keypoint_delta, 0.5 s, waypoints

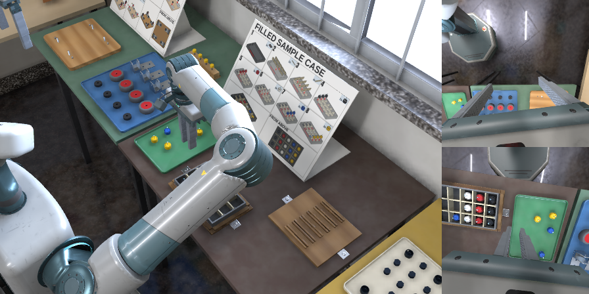R -99 1023 960, 0 100 -1, -59 1 80, 24. L -606 817 1199, 0 100 0, -70 0 71, 128. Base. Camera 1093, 0 74 68, 100 1 0

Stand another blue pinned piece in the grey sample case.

R429512594500500503499499503 L500500500500500500500500500 B500500500
